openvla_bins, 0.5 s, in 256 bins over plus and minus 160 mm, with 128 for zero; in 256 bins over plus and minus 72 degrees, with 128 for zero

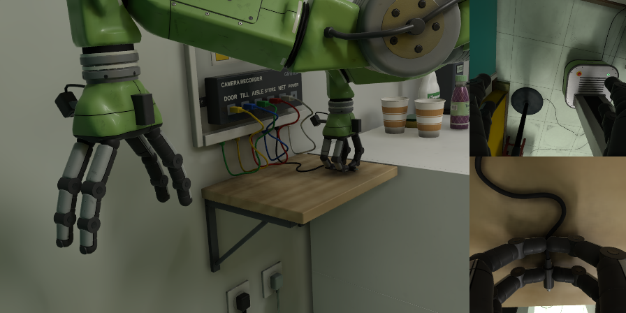R 269 36 1248, 7 97 24, 71 -21 67, 0, tips 18 -8 131, 18 6 131, -18 11 129, -18 -11 129. L -118 64 558, 7 97 24, 56 -24 79, 126, tips 18 74 147, 18 -74 147, -18 -74 147, -18 74 147. Base. Camera 353, -7 -97 -24

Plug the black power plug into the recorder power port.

136 85 110 132 170 136 0 128 128 128 128 128 128 128 128 128 128 128 128 128 128 128 128 128 128 255 128 128 128 128 128 128 128 128 128 128 128 128 128 128 128
